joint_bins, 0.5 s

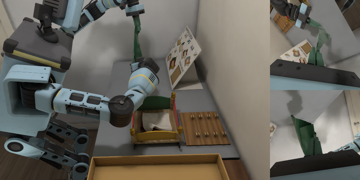R joints 105 24 -75 85 -50 52 -61, 523 73 957, -20 90 -38, -98 -21 1, 2. L joints 143 29 -79 76 108 -101 -100, 569 145 1141, 11 -22 -97, -44 87 -24, 2. Torso joints 354. Base. Camera 351 -964 1527, 12 81 -58, 98 -20 -7

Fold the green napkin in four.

130 129 127 130 127 127 131 10 128 128 128 129 128 128 129 0 128 128 128 128
